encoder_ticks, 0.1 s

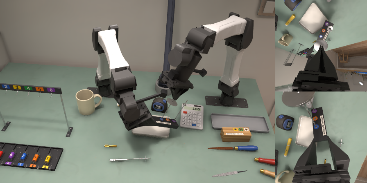R joints 26 20 87 72 67 92, 346 -43 125, -15 37 -92, 92 40 1, 39. L joints 44 6 80 69 81 -8, 297 42 206, 19 -41 -89, 82 56 -8, 2. Camera 1100 -8 891, -76 -9 -64, -12 99 0
2341,2276,3039,2862,2807,3098,39,2549,2112,2963,2833,2966,1953,2

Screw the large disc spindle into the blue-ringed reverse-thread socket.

2341,2276,3039,2862,2803,3099,29,2517,2113,2965,2834,2956,2194,0
